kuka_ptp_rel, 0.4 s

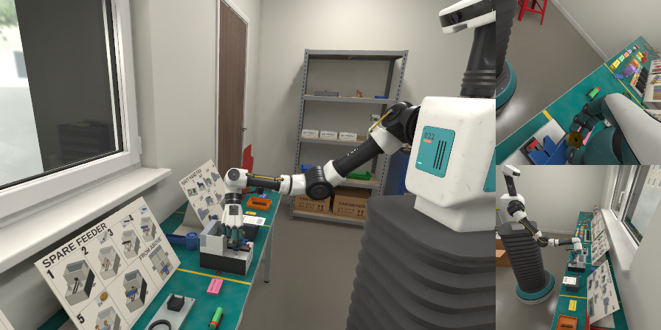R joints 31 26 62 59 -98 -91, 478 -351 873, 0 -1 -100, 12 99 -1, 16, tips 15 32 124, 24 64 125, 6 62 125, -9 41 59, -21 40 54. Torso joints 451. Base. Camera 623 529 1424, -19 -94 -27, -98 18 4

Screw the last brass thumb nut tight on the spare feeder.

PTP_REL {A1 -17.99, A2 2.72, A3 23.81, A4 -7.59, A5 24.17, A6 46.40}
GRIP(1.0)
SET_ring({ring_x -0.4, ring_y 1.3, ring_z -2.4})
SET_little({little_x -0.9, little_y 0.2, little_z -1.3})
